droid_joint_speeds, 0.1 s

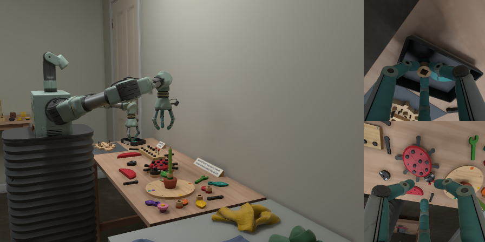R joints 115 46 -104 87 -112 118 -72, 528 -303 246, -1 0 -100, -31 -95 0, 43, tips 0 -30 147, 26 15 147, -25 15 146. L joints 85 45 -94 60 -120 98 -31, 595 411 32, -1 0 -100, 96 -28 -1, 21, tips 0 18 145, 16 -9 146, -17 -10 146. Torso joints 313. Base. Camera -136 -1794 549, 45 88 -17, 89 -46 1

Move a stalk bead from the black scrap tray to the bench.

[0.00, 0.00, 0.00, 0.00, 0.00, 0.00, 0.00, 0.70, 0.000, 0.000, 0.000, 0.000, 0.000, 0.000, 0.000, 0.000, 0.000, 0.17, 0.04, -0.01, 0.07, -0.04, 0.20, 0.29, 0.95, 0.000, 0.000, 0.000, 0.000, 0.000, 0.000, 0.000, 0.000, 0.000, 0.000, 0.000, 0.000, 0.00]
